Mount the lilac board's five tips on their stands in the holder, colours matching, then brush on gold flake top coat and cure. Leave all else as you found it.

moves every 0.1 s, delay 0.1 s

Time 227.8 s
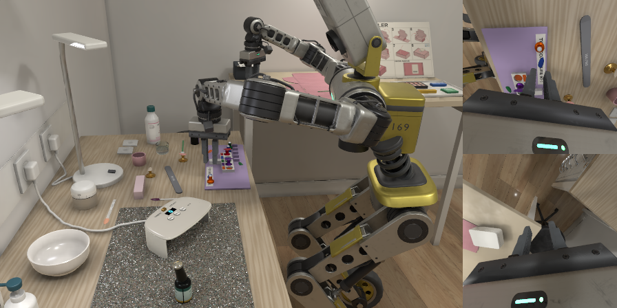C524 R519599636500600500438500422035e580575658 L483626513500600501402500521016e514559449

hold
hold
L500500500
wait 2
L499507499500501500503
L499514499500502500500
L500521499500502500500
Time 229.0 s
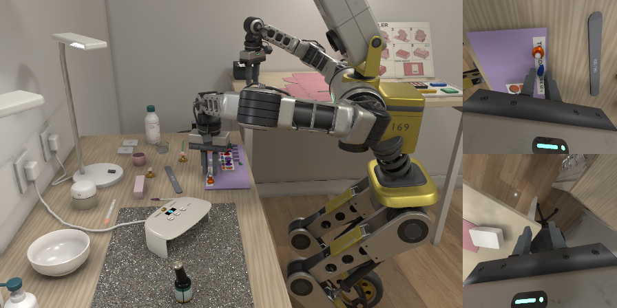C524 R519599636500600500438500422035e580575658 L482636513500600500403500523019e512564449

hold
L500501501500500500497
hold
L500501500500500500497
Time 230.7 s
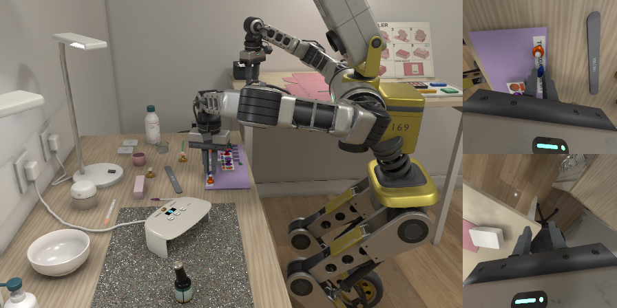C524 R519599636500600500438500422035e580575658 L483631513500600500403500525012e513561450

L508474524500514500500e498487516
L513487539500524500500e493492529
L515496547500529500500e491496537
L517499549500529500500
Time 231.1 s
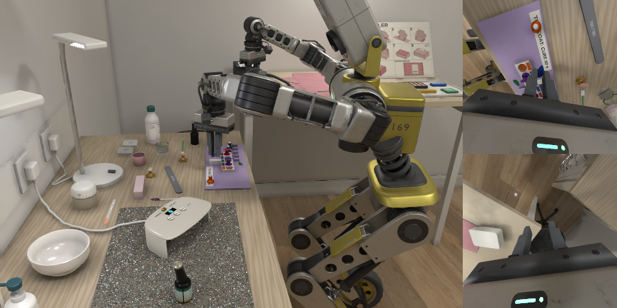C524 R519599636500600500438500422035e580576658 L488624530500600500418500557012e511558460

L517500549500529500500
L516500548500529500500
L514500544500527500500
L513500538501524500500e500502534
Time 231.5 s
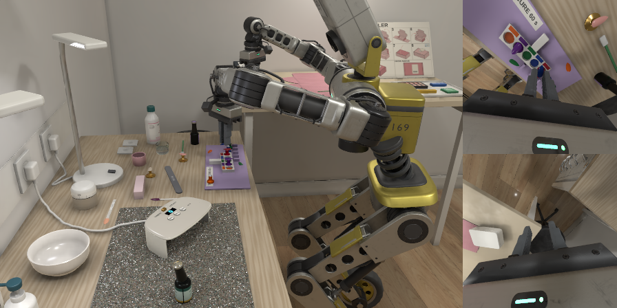C524 R519599636500600500438500422035e580575658 L495623548500600499445501583012e508560478

L510500528501517500500
L506500517500510500500
L502500508500505500500
hold
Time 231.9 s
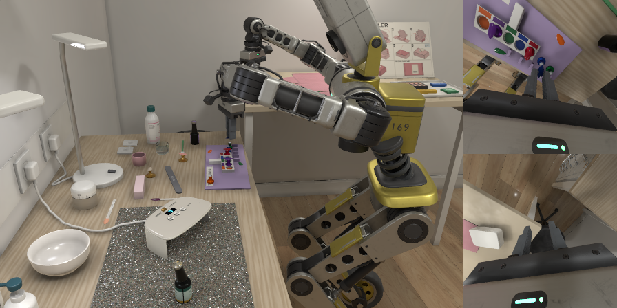C524 R519599636500600500438500422035e580575658 L498623557500600500461500592012e509560486

hold
hold
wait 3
L499506499
L498511498
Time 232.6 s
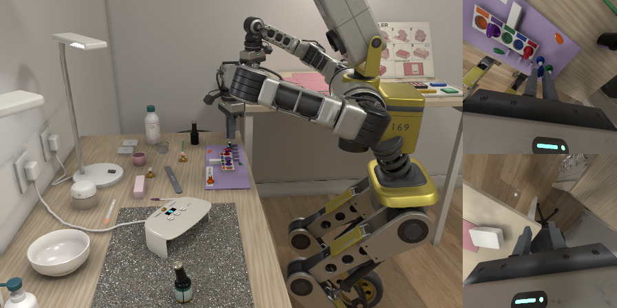C524 R519599636500600500438500422035e580575658 L498624557500600500461500592012e509561486

L498516498
L499517499
L499513500
L500508500
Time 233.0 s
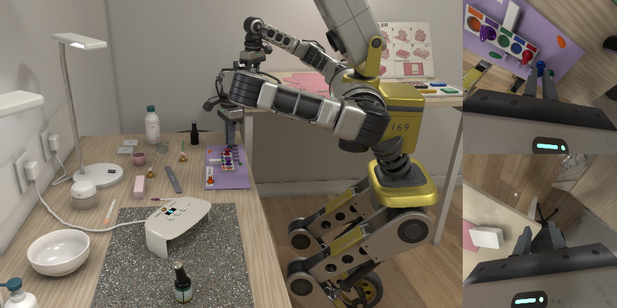C524 R519599636500600500438500422035e580575658 L497630556500600500461500592012e508564486

L500504500
L500502500
L500498500
L500492500
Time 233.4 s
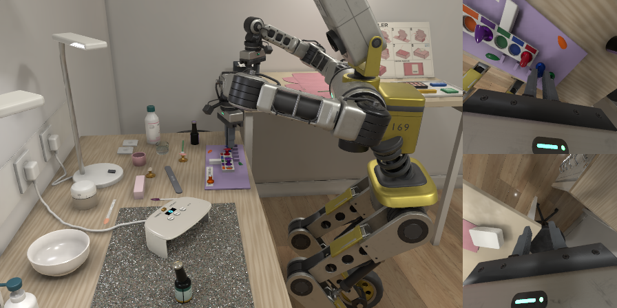C524 R519599636500600500438500422035e580575658 L497631556500600500461500592012e508565486

L500483500
L500477499e504485498
L500480500e504487499
L500486500
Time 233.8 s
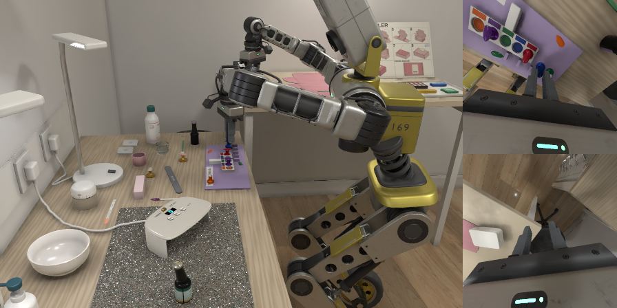C524 R519599636500600500438500422035e580576658 L497624556500600500461500592012e509560485

L500493500
hold
hold
hold
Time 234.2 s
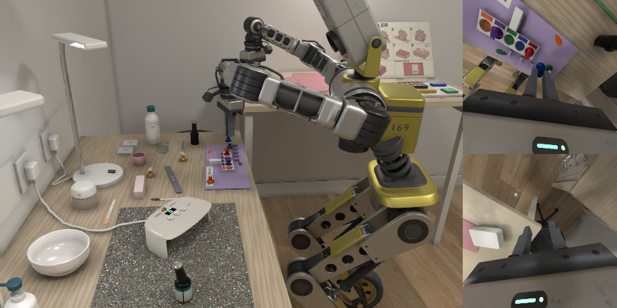C524 R519599636500600500438500422035e580576658 L497621556500600500461500592012e509559485

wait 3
L500500495500503500500
L500500488500508500500
L499499476500514500500
L499501468500519500500
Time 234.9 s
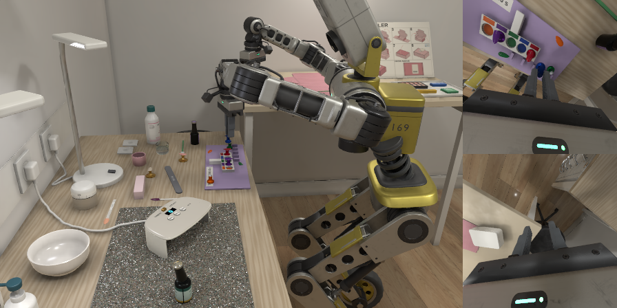C524 R519599636500600500438500422035e580576658 L497621551500600500472500596012e509560480

L500508469500517500500
L500515477500513500500e499505478
L500517488500507500500
L500514497
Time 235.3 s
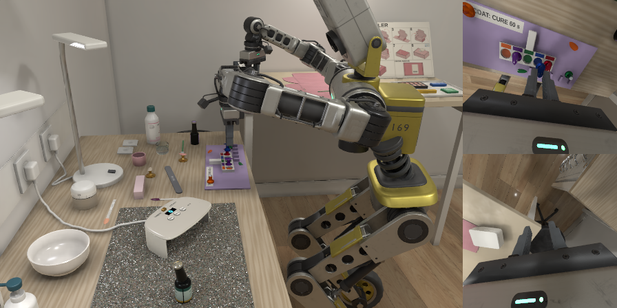C524 R519599636500600500438500422035e580575658 L496625541500600500491500600012e508562470

L500508500
hold
hold
hold
hold
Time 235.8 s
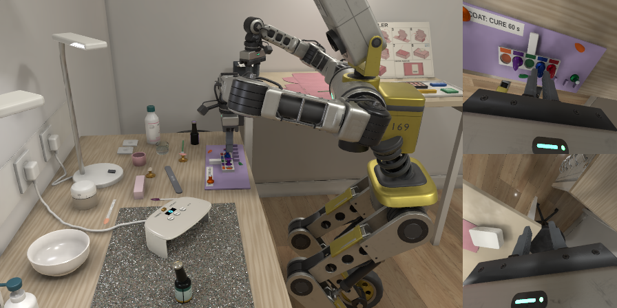C524 R519599636500600500438500422035e580575658 L496628540500600500492500600012e508563470

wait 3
L500501500
L500503500
L500504500
L500504500
L500504500
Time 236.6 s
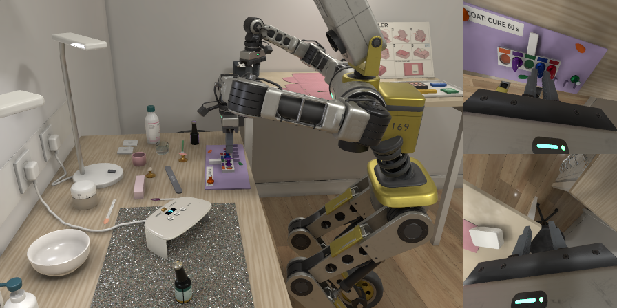C524 R519599636500600500438500422035e580575658 L496630540500600500492500600012e507564470

L500503500
hold
hold
L500501500500500500504
hold
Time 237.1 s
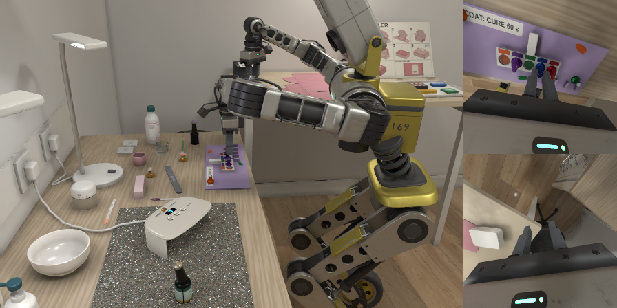C524 R519599636500600500438500422035e580575658 L496630541500600500492500600015e507564470

hold
hold
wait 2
L500494500
L499488501500499500500
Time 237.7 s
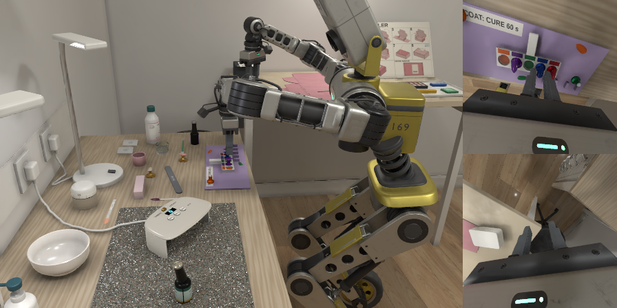C524 R519599636500600500438500422035e580575658 L496629541500600500491500600016e507564470

L495486505500490500500
L490487511500479500500
L487492514500473500500e501494517
L486497515500470500500e501495519
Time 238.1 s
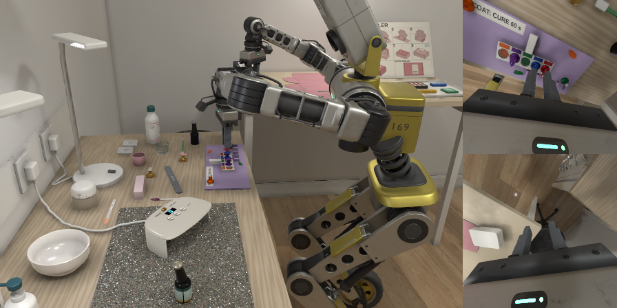C524 R519599636500600500438500422035e580575658 L493624544500600500466500594016e508561474

L485500515500469500500e501498519
L485500515500469500500e501500519
L486500515500470500500e501501520
L485500515500470501500e501502521
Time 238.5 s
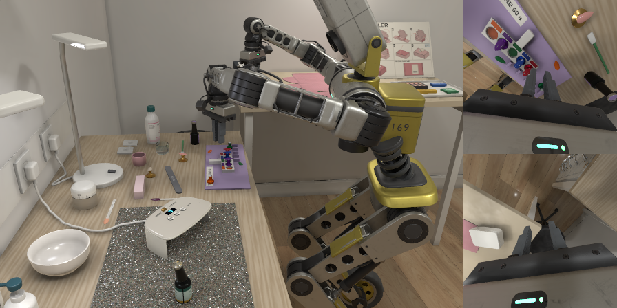C524 R519599636500600500438500422035e580575658 L487624551500600500428500569016e508561483

L485501515500469501500e502502521
L486501514500471500500e503502520
L490503511501478500500
L494505507500487500500
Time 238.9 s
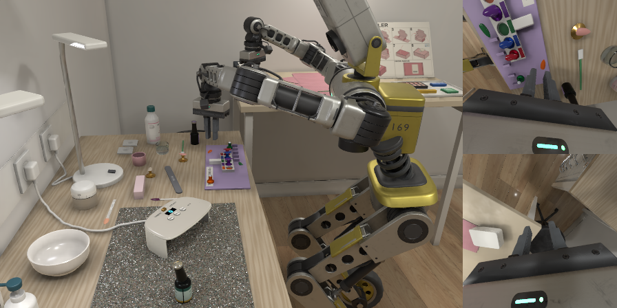C524 R519599636500600500438500422035e580575658 L481625557500600500406500534016e509562491

L497504503500494500500
hold
hold
hold
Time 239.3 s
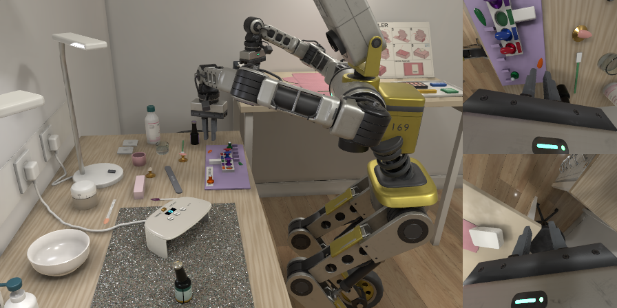C524 R519599636500600500438500422035e580575658 L480626558500600500404500529016e510563493

hold
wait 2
L500506500500500500503
L500513500
L501521499500501500500
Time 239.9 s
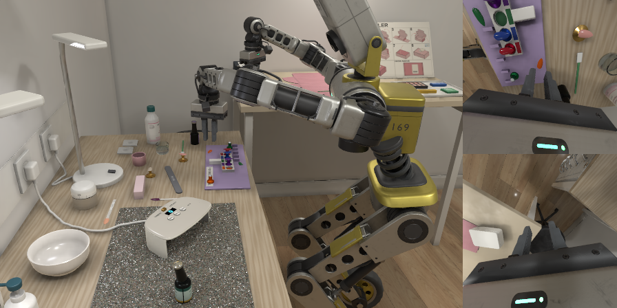C524 R519599636500600500438500422035e580575658 L480628558500600500404500529019e509565493

L501524500
L500519500
L499511500
hold
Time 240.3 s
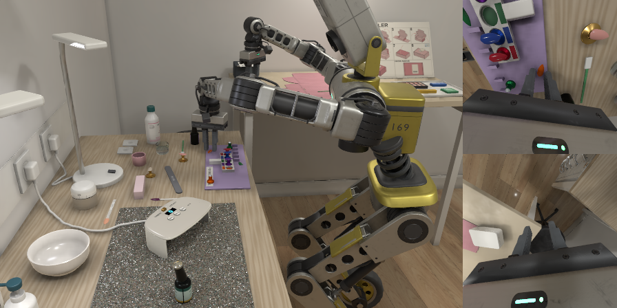C524 R519599636500600500438500422035e580575658 L480636558500600500405500530019e508569493

L500501500
hold
hold
L500501500500500500497
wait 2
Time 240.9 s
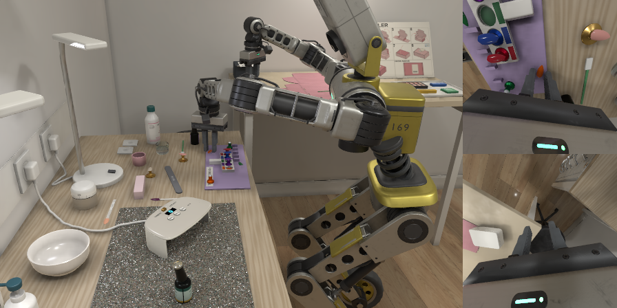C524 R519599636500600500438500422035e580575658 L480636558500600500405500530016e508569493

L500500500500500500497
hold
L500500500500500500497
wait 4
L500494500
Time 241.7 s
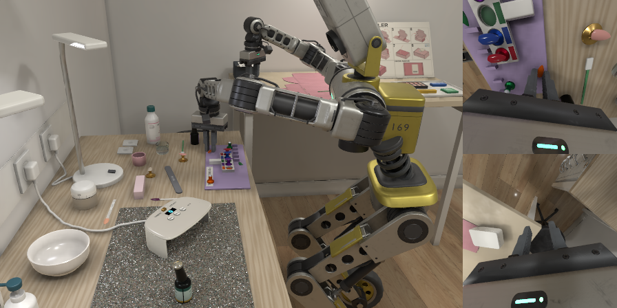C524 R519599636500600500438500422035e580575658 L480636558500600500405500530012e508569493

L500485499500499500500
L500473495500496500500e503482494
L500466488500491500500e503477488
L501475475500481500500e501480474
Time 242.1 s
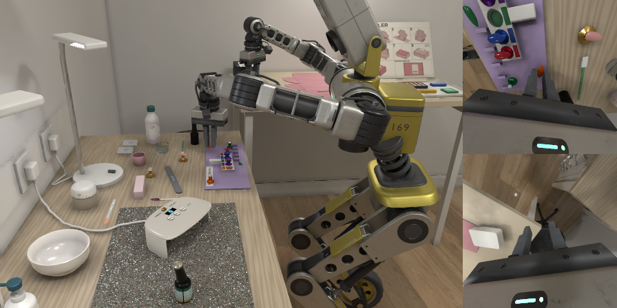C524 R519599636500600500438500422035e580575658 L480626555500600500403500523012e509562490

L501490462500472500500e500485463
L501498456500468500500e501488458
L501500455500467500500e504488459
L501500456500467500500
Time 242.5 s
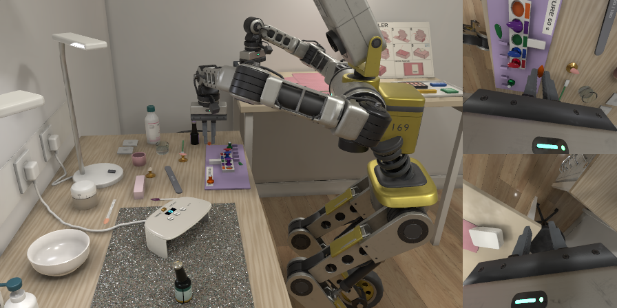C524 R519599636500600500438500422035e580575658 L481623540499600500401500485012e510556472

L501500455500467500500
L501500455500467499500
L502500456500467499500
L502500457500467500500e514493467
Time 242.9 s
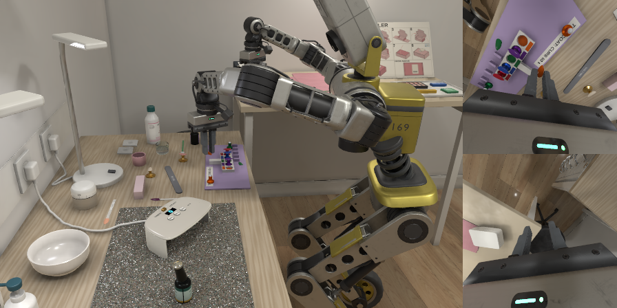C524 R519599636500600500438500422035e580575658 L481624521500600501421500439012e513554455

L501499459499469500500
L500499469499477500500
L500500480500485500500
L500500491500493500500
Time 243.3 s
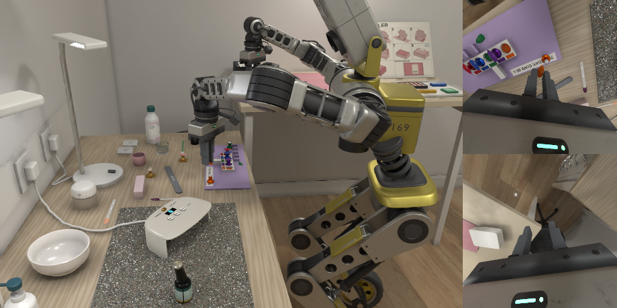C524 R519599636500600500438500422035e580576658 L481623505499600500452500412012e518552445

hold
L500500500
hold
hold
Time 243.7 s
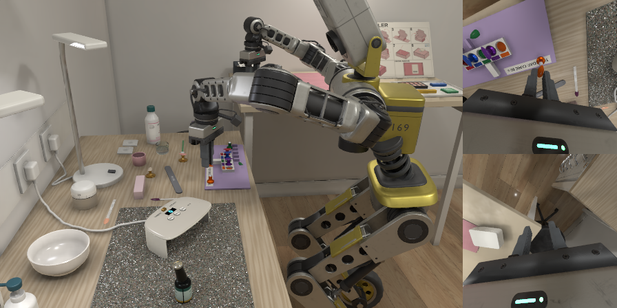C524 R519599636500600500438500422035e580576658 L481623504499600500454500411012e519552444

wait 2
L501505500
L502511499
L502516499500500499500
L501517499
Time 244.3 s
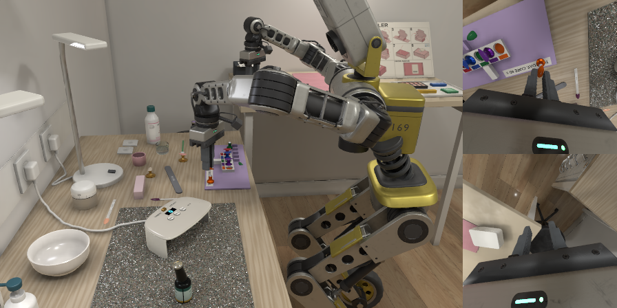C524 R519599636500600500438500422035e580576658 L482628504500600500454500411012e518554444

L500514500
L500508500
L500504500
L500501500
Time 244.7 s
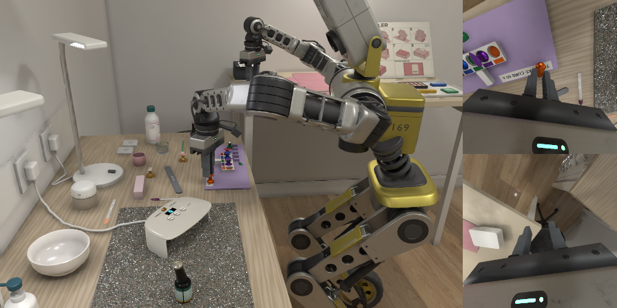C524 R519599636500600500438500422035e580576658 L482631504500600500454500411012e517556444

L500497500e501495501
L500492500
L500483501
L500477500
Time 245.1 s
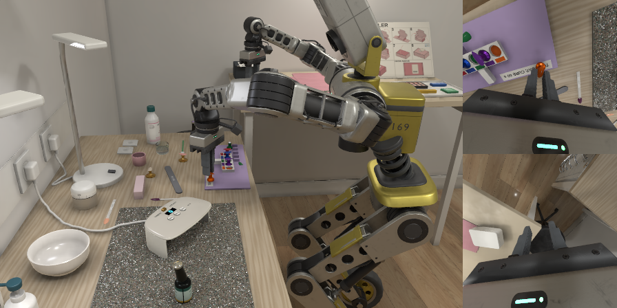C524 R519599636500600500438500422035e580575658 L482626504500600500454500411012e518554444

L500479500
L500486500
hold
L500498500
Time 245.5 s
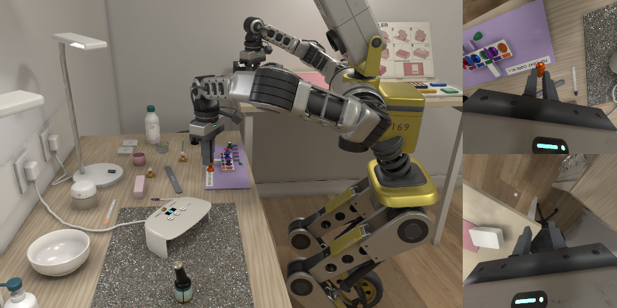C524 R519599636500600500438500422035e580575658 L482621504500600500454500411012e519552444

hold
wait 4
L503500504500496500500
L507500509500491500500
L512499518500485500500e499491512
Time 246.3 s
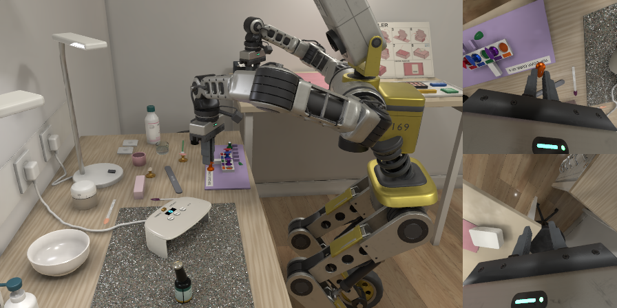C524 R519599636500600500438500422035e580575658 L483621505500600500459500409012e519551445

L517499525500479500500e499488517
L521499530500474500500e498487521
L522501530500473500500e497488522
L517509524500478500500e496493520
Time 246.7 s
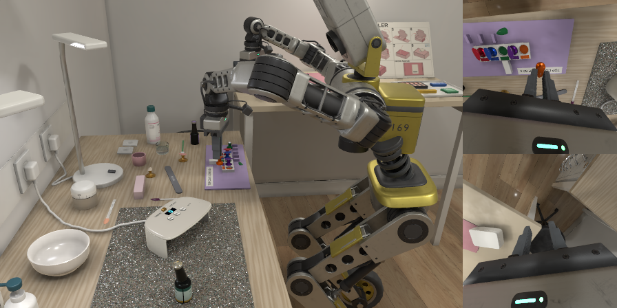C524 R519599636500600500438500422035e580575658 L492621517500600500494500400012e518546454

L512517517501485500500
L506517508501492500500
L502513503
L500507500
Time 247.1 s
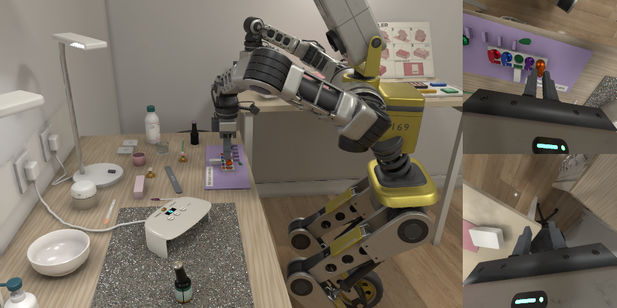C524 R519599636500600500438500422035e580575658 L495627522500600500508500400012e516546458

hold
hold
L500500500
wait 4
L500501500
L500502500
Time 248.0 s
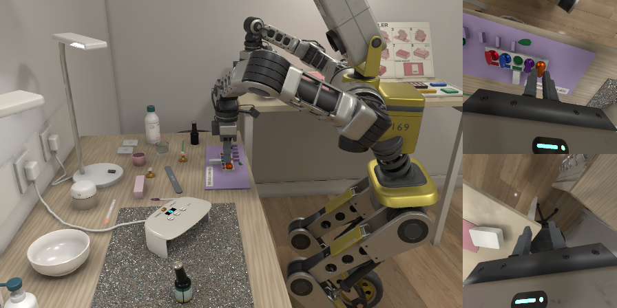C524 R519599636500600500438500422035e580575658 L495628522500600500508500400012e516547458

L500504500
L500505500
L500504500
L500502500
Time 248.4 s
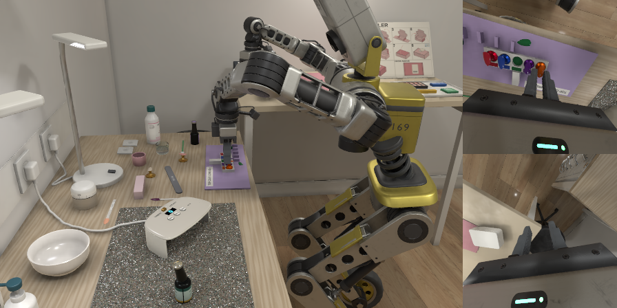C524 R519599636500600500438500422035e580575658 L495630522500600500508500400012e516548458

L500501500
hold
hold
L500500500500500500504
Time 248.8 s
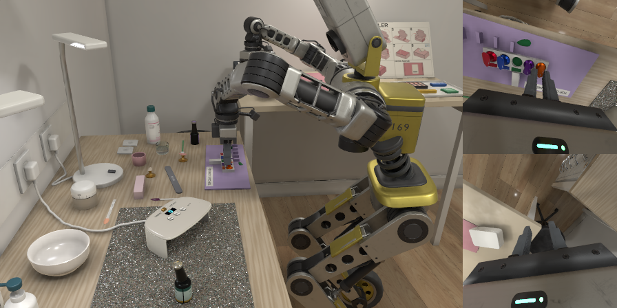C524 R519599636500600500438500422035e580575658 L495630522500600500508500400012e515548458

hold
hold
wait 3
L500495500
L500489500500502500500
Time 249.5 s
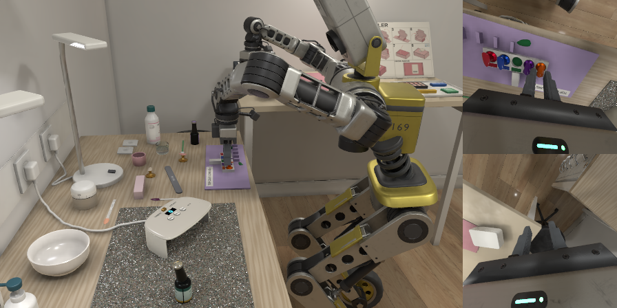C524 R519599636500600500438500422035e580575658 L495629522500600500508500400016e516547458

L502486503500510500500
L505487506500519500500
L507492508499526500500e500499504
L508498508499529500500e498501506
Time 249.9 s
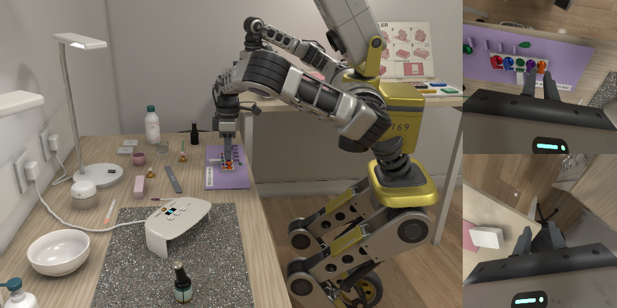C524 R519599636500600500438500422035e580576658 L496624523500600500488500401016e516547458

L508500509500530500500e497503505
L508500509500530500500e496504504
L508500509500530500500e496505505
L507501509500530500500e496505505
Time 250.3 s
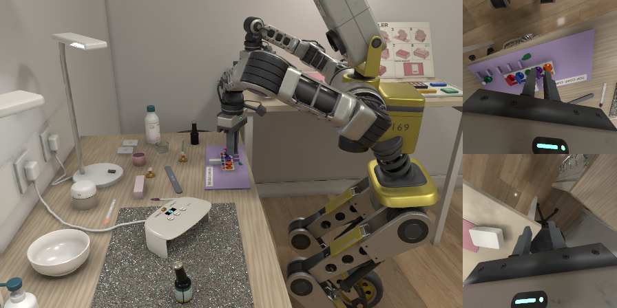C524 R519599636500600500438500422035e580575658 L500624527500600500446500416016e515548460

L507501509500530499500e497505505
L508500509500529499500
L508500509500529500500
L508501508500528500500
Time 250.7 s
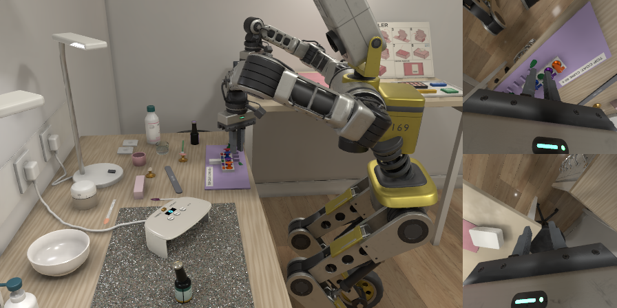C524 R519599636500600500438500422035e580576658 L503624531500600500415500447016e513551463

L506503506500521500500
L503505504500513500500
L501504502500506500500
hold
